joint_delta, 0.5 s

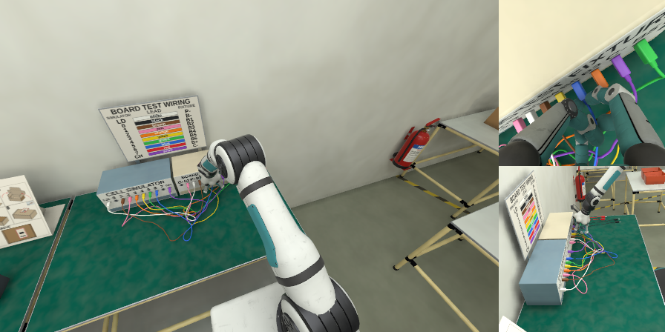R joints -12 54 83 -29 17 -143, 784 118 938, 49 -4 -87, -87 -4 -49, 39, tips 0 28 100, 11 7 140, 16 22 109, -16 22 108, -10 6 140. Torso joints 780. Base. Camera 19 161 1731, 69 -24 -68, -32 -95 0

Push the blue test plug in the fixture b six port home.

R498492521465484537501t500501500i489492496m500500500r500500500l509494497 B500500500
